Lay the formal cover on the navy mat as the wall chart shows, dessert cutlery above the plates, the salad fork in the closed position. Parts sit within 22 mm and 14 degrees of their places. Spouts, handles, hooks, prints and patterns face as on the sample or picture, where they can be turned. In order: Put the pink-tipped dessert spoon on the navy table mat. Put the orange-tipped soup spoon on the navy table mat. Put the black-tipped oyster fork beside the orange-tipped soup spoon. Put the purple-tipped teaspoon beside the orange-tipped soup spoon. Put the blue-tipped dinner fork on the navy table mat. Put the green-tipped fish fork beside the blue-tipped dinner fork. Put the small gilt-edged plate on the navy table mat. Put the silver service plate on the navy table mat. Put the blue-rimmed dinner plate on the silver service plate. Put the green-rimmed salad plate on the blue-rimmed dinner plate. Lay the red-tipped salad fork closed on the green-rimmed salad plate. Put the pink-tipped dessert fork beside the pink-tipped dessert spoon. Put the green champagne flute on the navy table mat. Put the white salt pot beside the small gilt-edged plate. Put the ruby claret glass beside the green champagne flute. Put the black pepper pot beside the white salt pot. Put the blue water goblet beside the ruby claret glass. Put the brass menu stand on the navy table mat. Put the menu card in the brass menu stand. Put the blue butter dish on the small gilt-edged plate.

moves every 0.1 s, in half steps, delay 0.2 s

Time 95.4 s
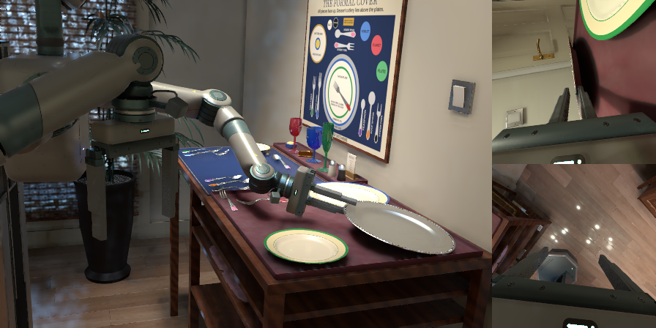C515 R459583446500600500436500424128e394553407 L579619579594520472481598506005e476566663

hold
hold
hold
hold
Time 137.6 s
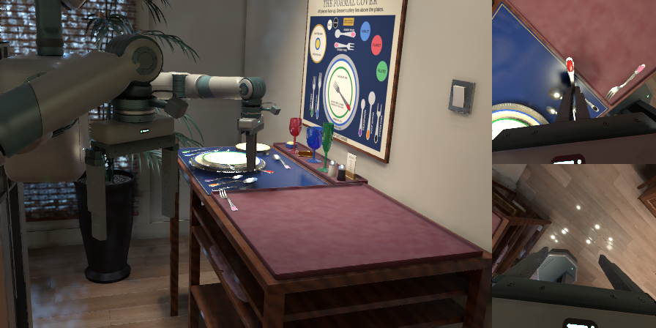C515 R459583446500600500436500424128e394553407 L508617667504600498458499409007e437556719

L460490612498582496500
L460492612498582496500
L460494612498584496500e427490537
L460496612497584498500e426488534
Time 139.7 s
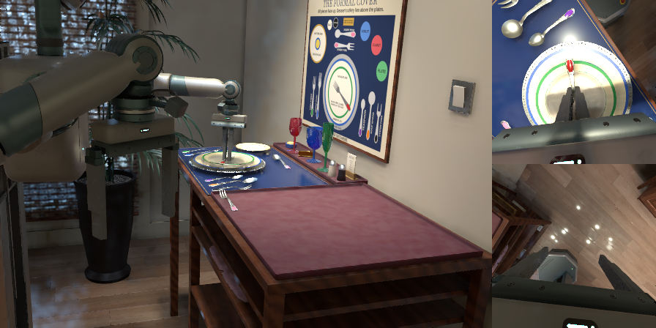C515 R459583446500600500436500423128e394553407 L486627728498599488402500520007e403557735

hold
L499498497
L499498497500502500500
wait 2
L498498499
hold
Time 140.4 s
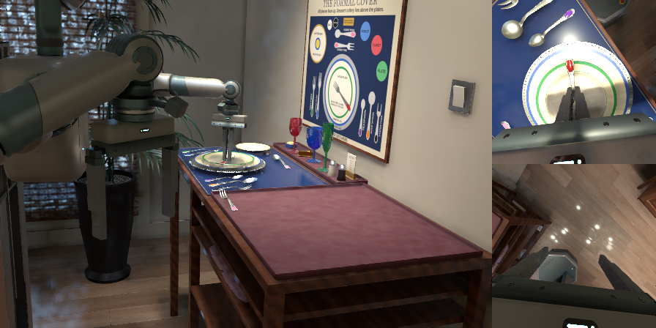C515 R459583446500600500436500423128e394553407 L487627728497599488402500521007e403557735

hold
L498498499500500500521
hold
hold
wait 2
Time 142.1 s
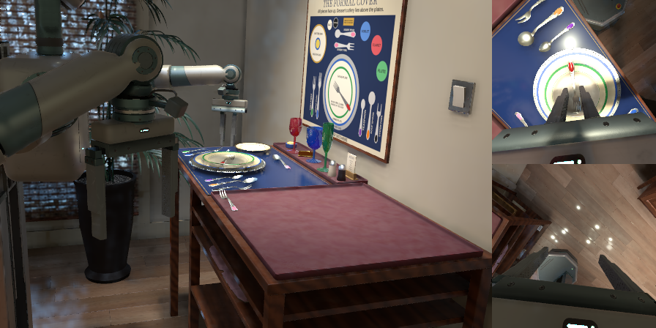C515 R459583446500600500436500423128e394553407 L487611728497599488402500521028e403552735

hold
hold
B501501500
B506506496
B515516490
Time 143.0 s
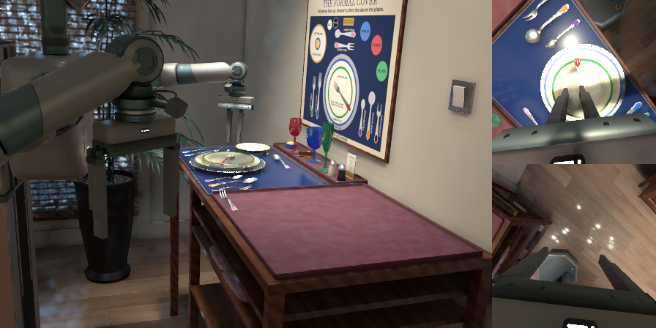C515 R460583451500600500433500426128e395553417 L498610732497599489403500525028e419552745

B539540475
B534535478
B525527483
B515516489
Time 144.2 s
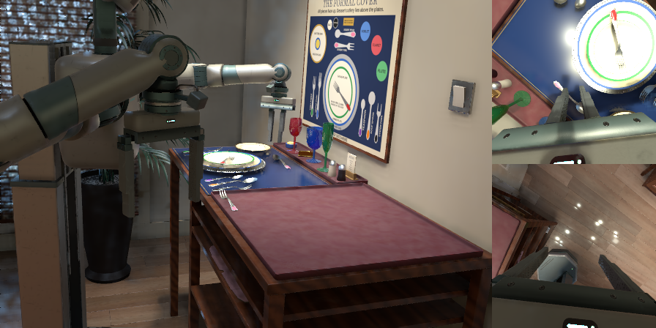C515 R467583470500600500426500433128e397553439 L533611745496599489406500534028e452552763

hold
hold
hold
L496490489
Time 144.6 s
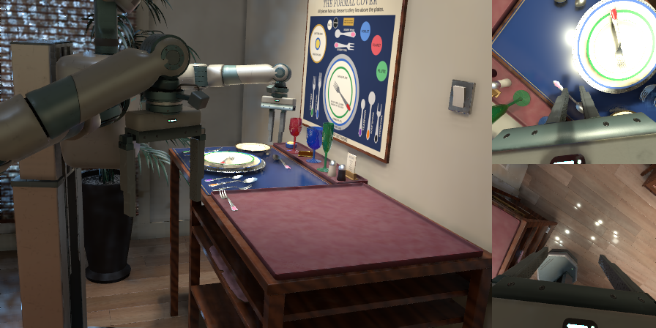C515 R467583470500600500426500433128e397553439 L533611745496599489406500534028e452552764

L490482474
L477476439500496500500
L465478403501494498500
L454484369503486499500
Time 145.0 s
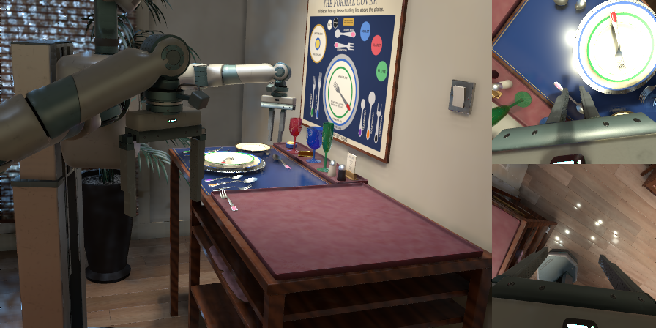C515 R467583470500600500426500433128e397553440 L532609741496599489406500534028e451551764

L448492349503480499500
L442500337504474500500e519500491
L440504332504470500500e533500484
L439508330504468500500e548502478
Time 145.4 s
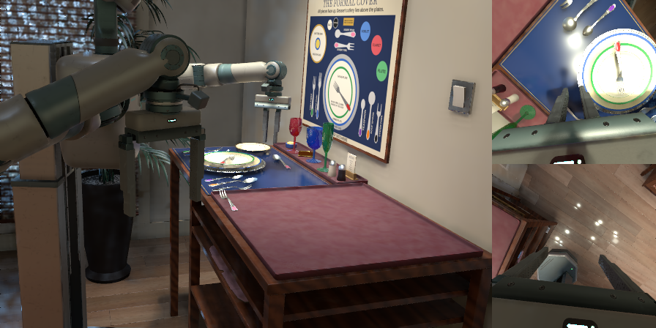C515 R467583470500600500426500433128e397553439 L526607723497599490404500527028e450551764

L441510330503468499500e563508467
L439512330504466500500e577506460
L439514330504466500500
L439516330504466502500
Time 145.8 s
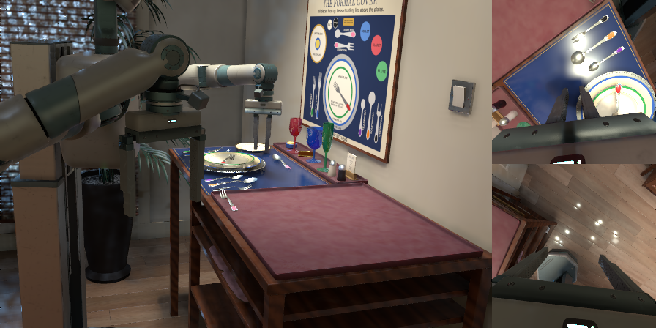C515 R467583470500600500426500433128e397553439 L516609693500600494400500508028e459552760

L441516330504466502500
L440518332504466502500
L440520332504466502500
L439522334504468502500
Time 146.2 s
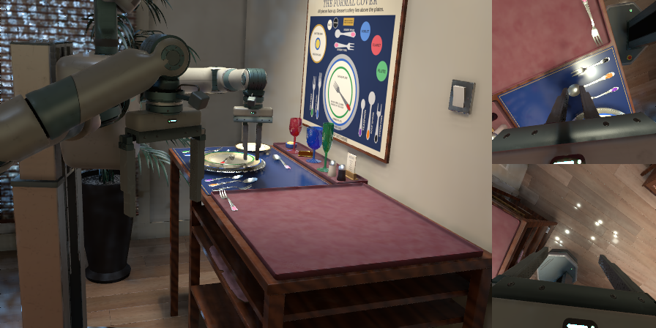C515 R467583470500600500426500433128e397553439 L507612666500600497401500489028e478554747

L439526334504472502500
L443532345504478502500
L449536360502484501500e589524352
L459536396e559526389
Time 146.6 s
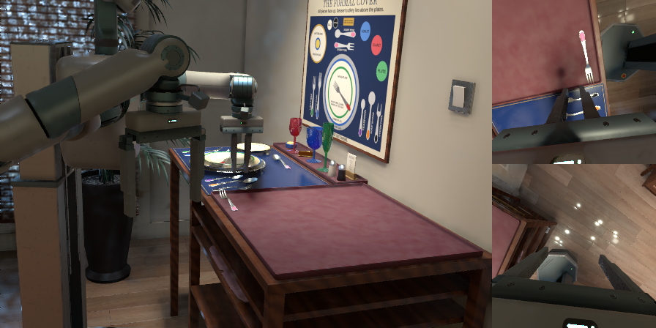C515 R467583470500600500426500433128e397553439 L498616640500600500404500474028e498557724

L472532432
L483522466
L491512485
hold
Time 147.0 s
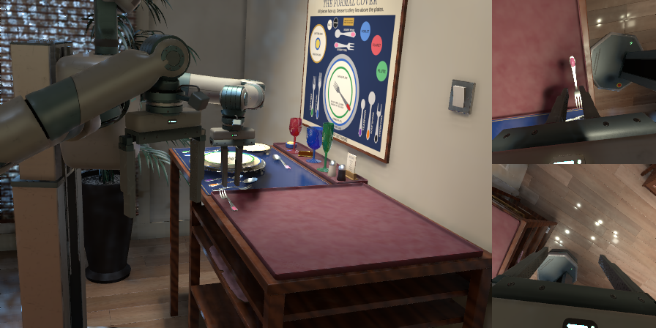C515 R467583470500600500426500433128e397553439 L493621626500600501405500470028e506561709

hold
hold
hold
L498508499500500500496
L499520497
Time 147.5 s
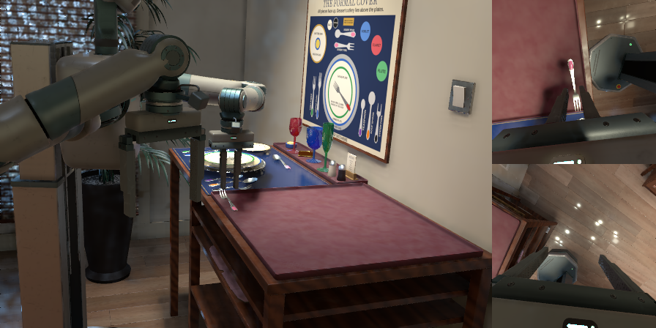C515 R467583470500600500426500433128e397553439 L492622625500600500405500470028e506562708

L499536497
L499546497
L498546499
L498540499
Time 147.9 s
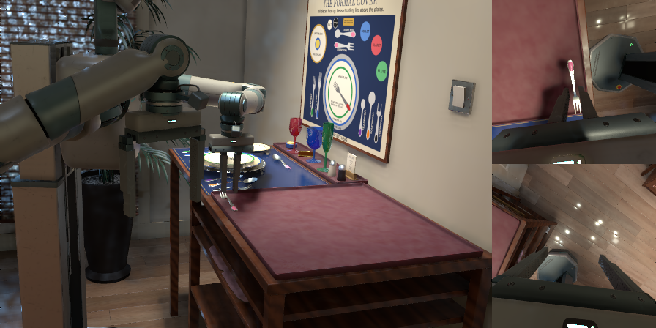C515 R467583470500600500426500433128e397553439 L493627624500600501405500470024e506565707

L497530501
L499520502
L499510502
hold
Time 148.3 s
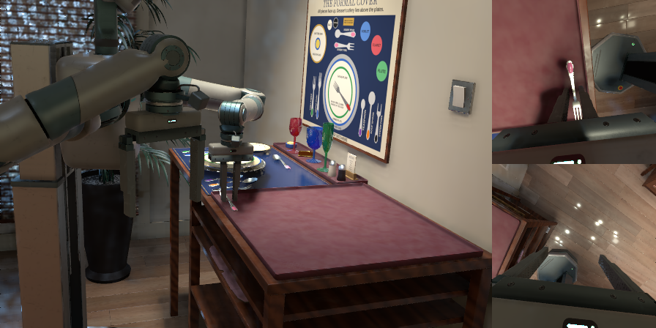C515 R467583470500600500426500433128e397553439 L493632624500600501405500470024e505569707

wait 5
L497500503
hold
hold
L499498502498500499476
L499498502
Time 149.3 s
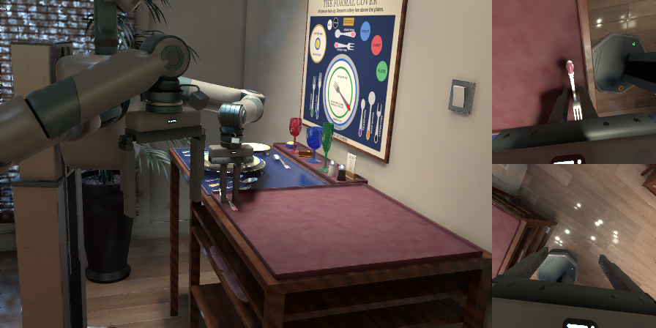C515 R467583470500600500426500433128e397553439 L492633624500600501405500470024e505570708

hold
hold
hold
hold
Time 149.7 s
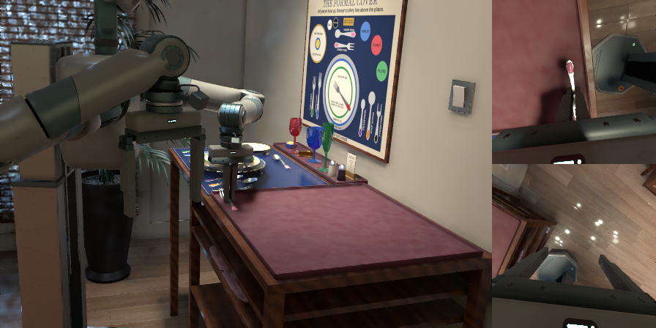C515 R467583470500600500426500433128e397553439 L493633624500600500405500470006e505570708

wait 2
L499490502
L499476502
L501458516500496500500
L510444542500492500500
L521440575500478500500
L530442608500462500500
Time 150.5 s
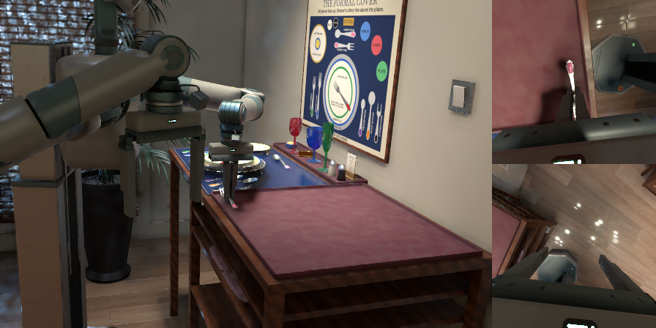C515 R467583470500600500426500433128e397553439 L493629625500600500405500469006e504566710

L535452626502442501500
L536464628502430501500
L533474621502420501500
L531480611500418500500
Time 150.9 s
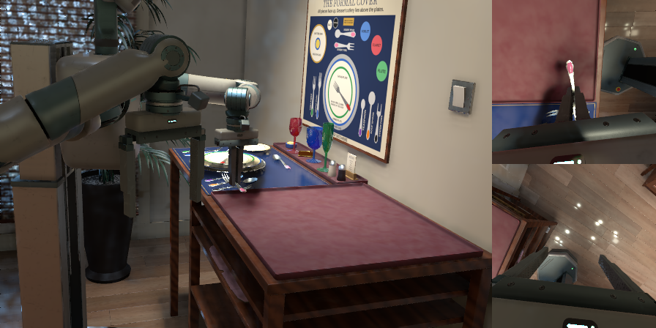C515 R467583470500600500426500433128e397553439 L498621641500600500414500449006e495560728

L529484605501416498500
L528486603501414498500
L528488603501414498500
L528488603500414500500e428480562
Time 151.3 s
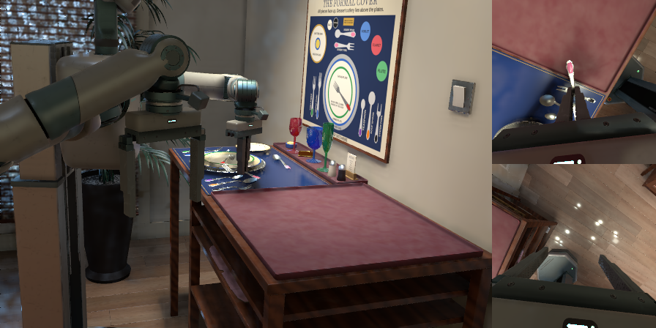C515 R467583470500600500426500433128e397553439 L503618659500600500445500416006e482558743

L528490603500416500500
L528490603500416500500
L528492603500416500500
L528492603502414501500
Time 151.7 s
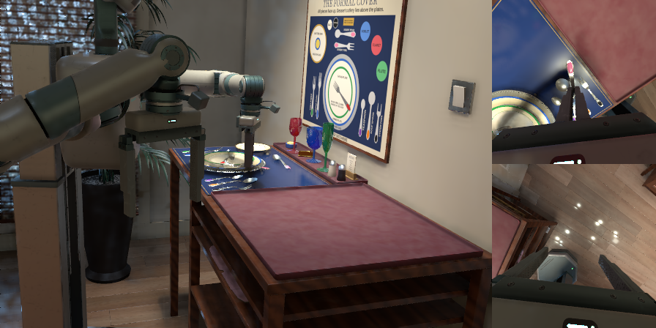C515 R467583470500600500426500433128e397553440 L508616675500600500489500401006e471555753

L529494601502414501500
L529494601503414499500
L529494601501416498500
L528496603501416498500
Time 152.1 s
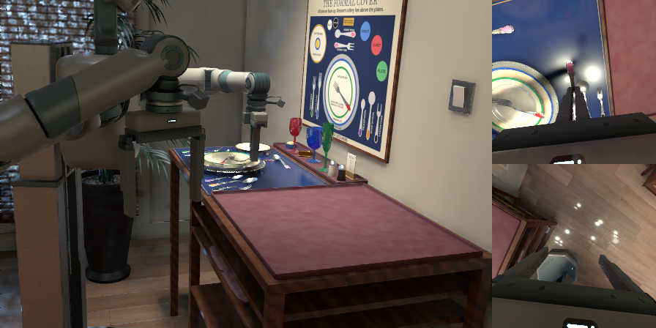C515 R467583470500600500426500433128e397553440 L513615691499600500536500407006e461554759

L528498603501416498500
L528500603501416498500
L528500603500414500500
L529502601500414500500e473492512
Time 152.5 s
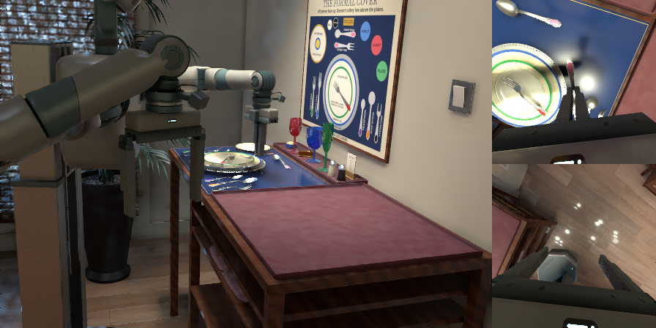C515 R467583470500600500426500433128e397553439 L518615707500600500574500433006e453554763

L529504601502416501500
L530508604503416499500
L531514611503416499500
L533524621501418498500
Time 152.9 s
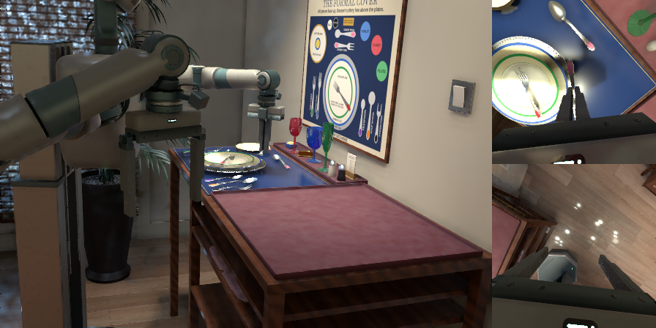C515 R467583470500600500426500433128e397552440 L522616723499600499596501474006e449553765

L535538621501428498500
L531554615501442498500
L524564592503460499500
L516568562503476499500
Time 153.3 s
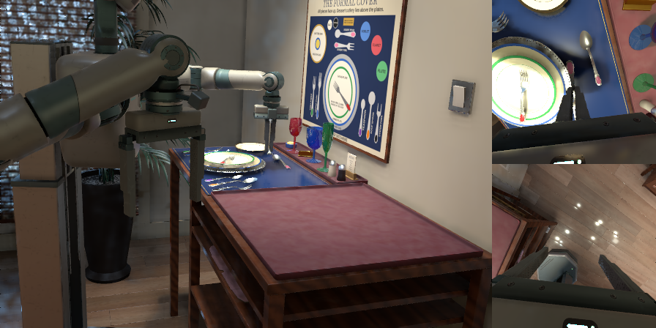C515 R467583470500600500426500433128e396552440 L528620741499600499599501517006e447554765

L509560533
L502548514
L500532504
hold
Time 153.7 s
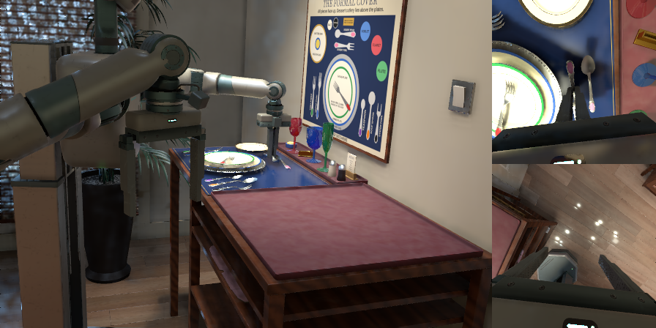C515 R467583470500600500426500433128e396552440 L531630751499600500595501531006e447558765

hold
hold
hold
hold
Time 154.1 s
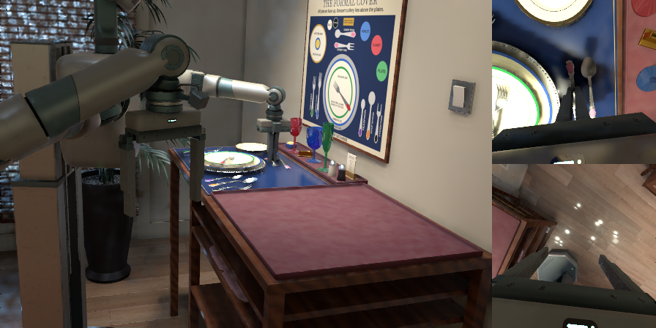C515 R467583470500600500426500433128e396552440 L531634751500600500595500531006e447558765

hold
hold
L499498497
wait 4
L498498499500500500522
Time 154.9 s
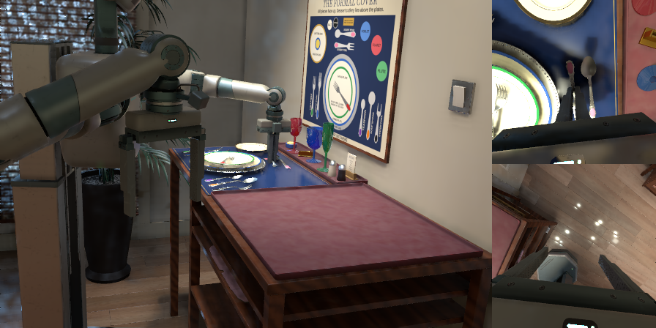C515 R467583470500600500426500433128e397552440 L531634751500600500595500531006e448558765

hold
hold
hold
hold
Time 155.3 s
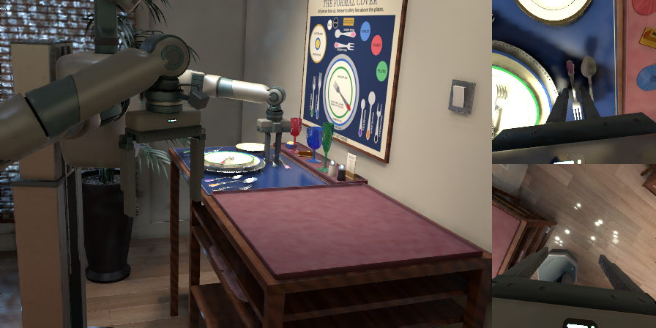C515 R467583470500600500426500433128e397552440 L531634751500600500595500531028e448558765

hold
L497490501e502490501
L497476501
L504450495503502499500
L515420487506508501500
L534400474516522503500
L553388460530538507500
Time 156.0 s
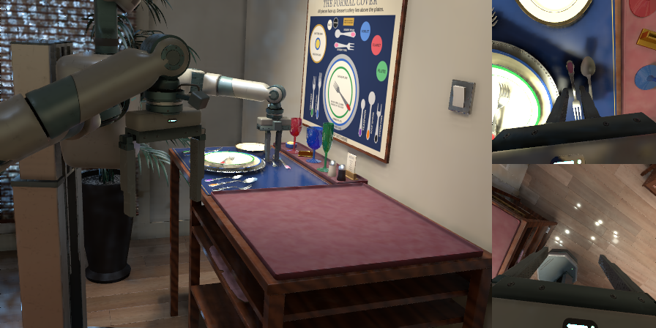C515 R467583470500600500426500433128e397553439 L531629751500600501595500530028e448556765

L572388449541552506500
L584390441550560505500e613458439
L592396438555566501500e609452433
L600400435557568495500
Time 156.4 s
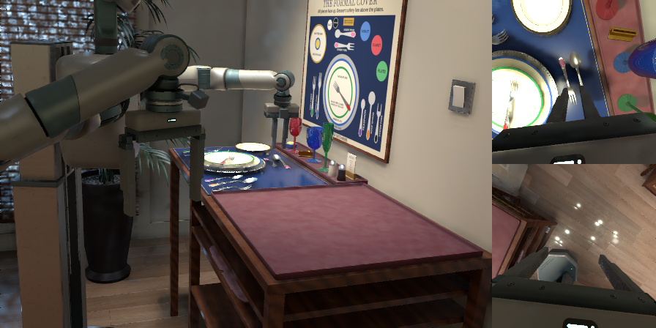C515 R467583470500600500426500433128e397553439 L540613745499599516600499510028e462551758

L605404433555568490500
L611406430553566485500
L610414432545558483500
L608426437536548483500
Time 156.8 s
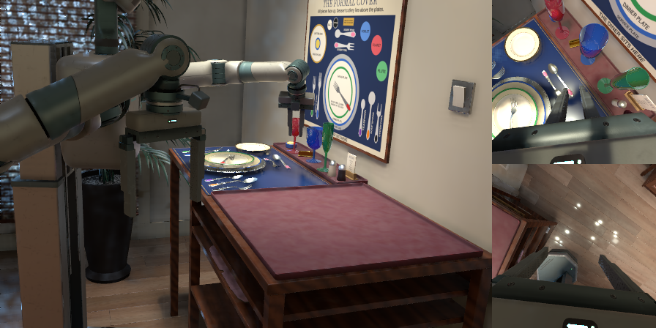C515 R467583470500600500426500433128e397553439 L556597734513589543596500473028e477544748

L592448452525534487500e552478449
L572474473e537488462
L546492490506510496500e525494474
hold
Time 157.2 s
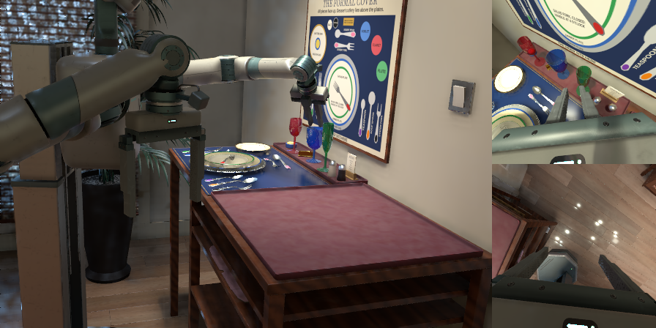C515 R467583470500600500426500433128e397553440 L573587725531578554586500449028e485540740

L508502501501502498500
hold
L499498502
hold
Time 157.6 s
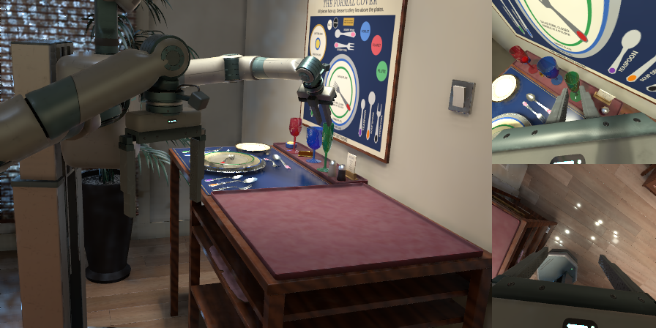C515 R467583470500600500426500433128e396553440 L577586724534577555585500447028e487540738

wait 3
L497500503
hold
hold
L497498503500500500534
hold
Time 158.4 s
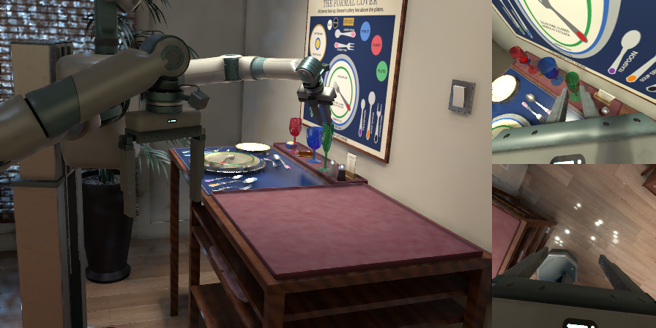C515 R467583470500600500426500433128e397553440 L577586724534576555585500447028e487540739

hold
hold
L499504506
L503514512
L510534526
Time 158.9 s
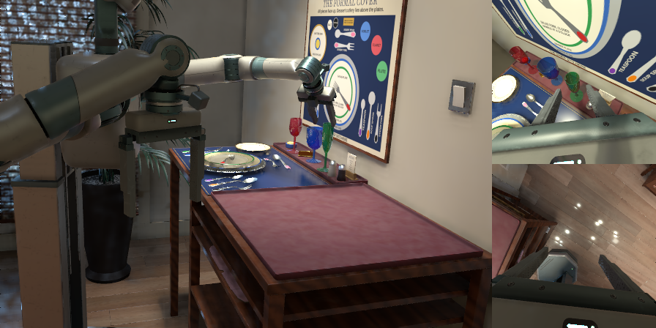C515 R467583470500600500426500433128e397553440 L577586724534576555585500447062e486540739

L520556542
L526570554
L530574555
L527564552
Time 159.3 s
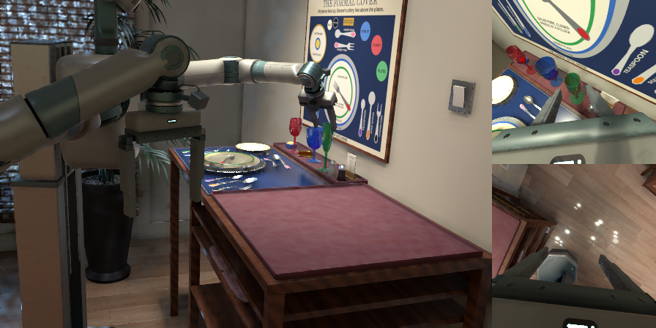C515 R467583470500600500426500433128e397553440 L580594729534577555585501447062e486544739

L521552540e500522500
L515538531e501516498
L510526522e503508497
L507516514
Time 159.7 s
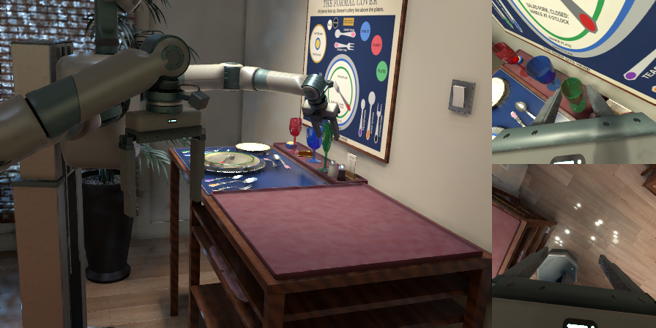C515 R467583470500600500426500433128e397553440 L584603736534577555585500447062e486548739

hold
L501502503
hold
hold
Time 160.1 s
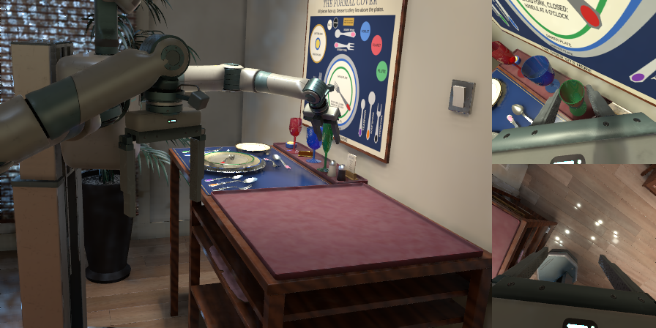C515 R467583470500600500426500433128e397553439 L585606738534576555585500447062e486549739

L497498501500500500496
hold
L497498501500500500496
L497498501500500500496
L497498501500500500496
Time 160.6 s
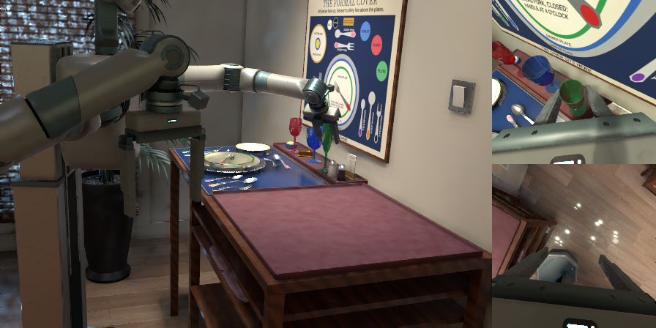C515 R467583470500600500426500433128e397553440 L585606738534576555585500447057e486549739

L497498501498500499496
L497498501498500499496
L497498501500500500496
L497500501500500500496
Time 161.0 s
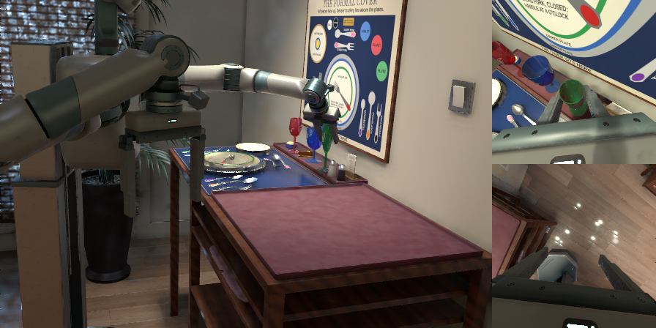C515 R467583470500600500426500433128e397553440 L585606738534577555585500447049e486549739

L499500502500500500496
L499498502500500500496
L497498501500500500496
L497498501
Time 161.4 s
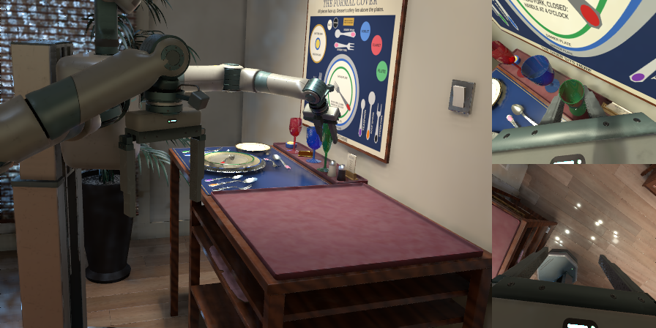C515 R467583470500600500426500433128e397553440 L585606738534577555585500447042e486549739

L497498501500500500496
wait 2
L491490500
L486478498
L473456492
L460440486
L442432469
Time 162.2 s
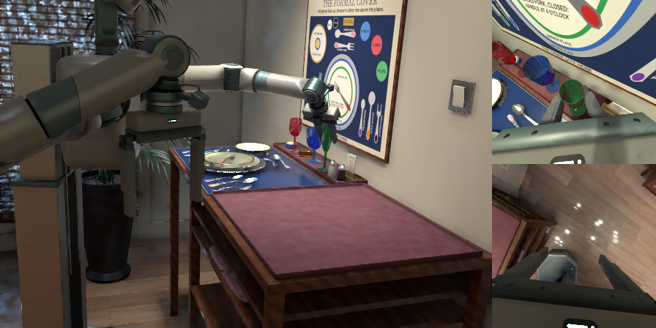C515 R467583470500600500426500433128e397553439 L584604738534577555585500447042e485548740

L428436452
L416448429e482474516
L410462408e493482506
L407476394e509484491
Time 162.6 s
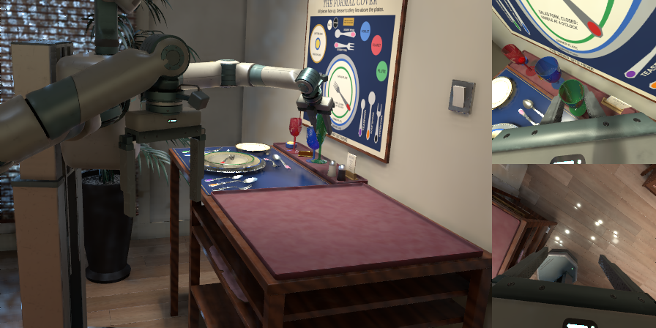C515 R467583470500600500426500433128e397553440 L577595734534577554585500447042e482545743

L410486384e516478483
L414494380e527458470
L416500376e535436457
L416508376e541422444
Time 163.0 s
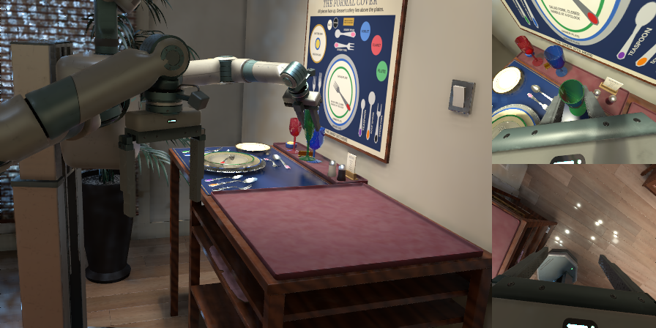C515 R467583470500600500426500433128e397553439 L563591718535576555585500447042e482542744

L418516377e543412434
L420526382e546410422
L424538391e548412410
L438548415e543438421
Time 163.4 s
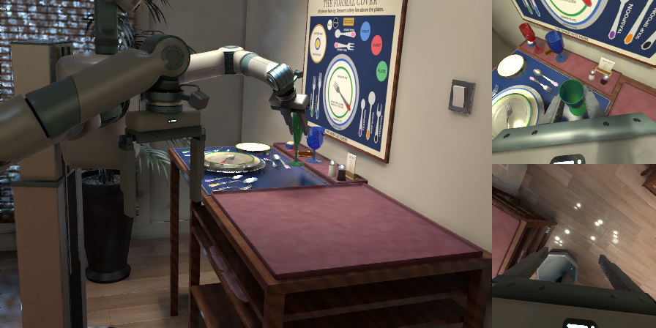C515 R467583470500600500426500433128e397553439 L549592696535576555584500446042e489528733

L453556439e537474438
L472554465e528500458
L485548484
L494536495
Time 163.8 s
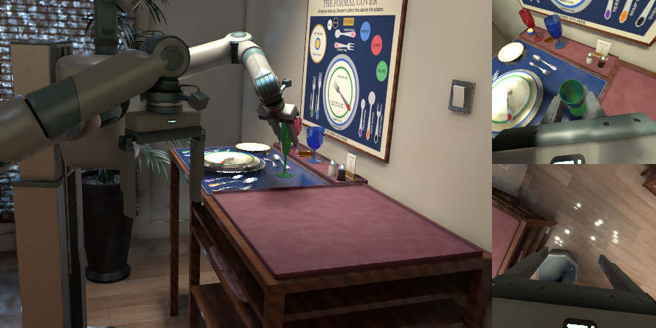C515 R467583469500600500426500433128e397553439 L540599682534576555585500447042e495521722

L496524498
hold
L497504501
hold
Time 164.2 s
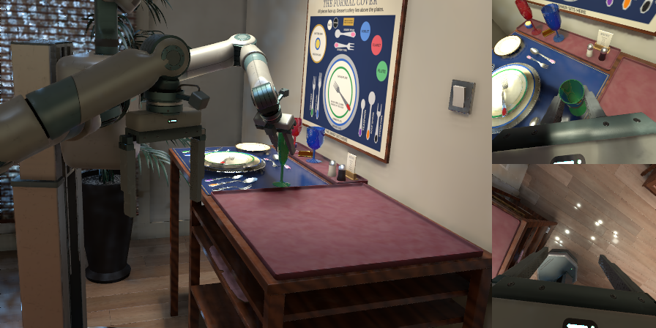C515 R467583470500600500426500433128e397553439 L539605681534577555585500447042e497523721

hold
L498500504500500500516
hold
hold
L497498501
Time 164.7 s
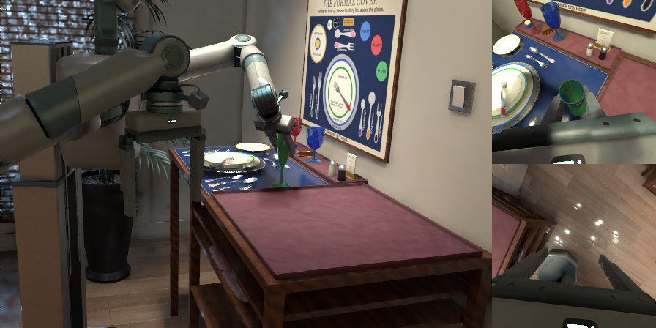C515 R467583470500600500426500433128e397553440 L539606681534577555585500447058e497523721

hold
L497498501
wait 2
L497496501
L495486496
L490470489
